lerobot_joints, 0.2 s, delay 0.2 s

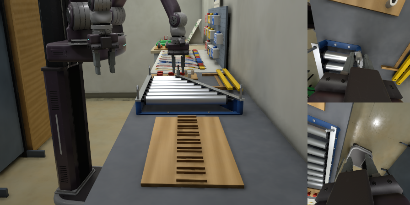R joints 52 -3 37 121 0 25 0, 220 -391 147, 0 0 -100, -79 -61 0, 40. L joints -27 32 28 90 0 31 124, 424 5 76, 0 0 -100, 99 12 0, 30. Torso joints 707. Base. Camera 598 -1358 325, -20 94 -28, 98 20 -3
{"right_j1.pos": 51.7, "right_j2.pos": -2.7, "right_j3.pos": 36.6, "right_j4.pos": 121.0, "right_j5.pos": 0.2, "right_j6.pos": 25.0, "right_j7.pos": 0.3, "right_grip.pos": 43, "left_j1.pos": -26.7, "left_j2.pos": 32.1, "left_j3.pos": 27.7, "left_j4.pos": 89.6, "left_j5.pos": 0.2, "left_j6.pos": 30.7, "left_j7.pos": 123.7, "left_grip.pos": 32, "t1.pos": 707.4, "forward.pos": 0.0, "left.pos": 0.0, "turn_left.pos": 0.0}

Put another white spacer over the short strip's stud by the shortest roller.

{"right_j1.pos": 51.7, "right_j2.pos": -2.7, "right_j3.pos": 36.6, "right_j4.pos": 121.0, "right_j5.pos": 0.2, "right_j6.pos": 25.0, "right_j7.pos": 0.4, "right_grip.pos": 43, "left_j1.pos": -25.7, "left_j2.pos": 25.6, "left_j3.pos": 25.1, "left_j4.pos": 92.3, "left_j5.pos": 0.1, "left_j6.pos": 37.1, "left_j7.pos": 120.2, "left_grip.pos": 32, "t1.pos": 707.4, "forward.pos": 0.0, "left.pos": 0.0, "turn_left.pos": 0.0}
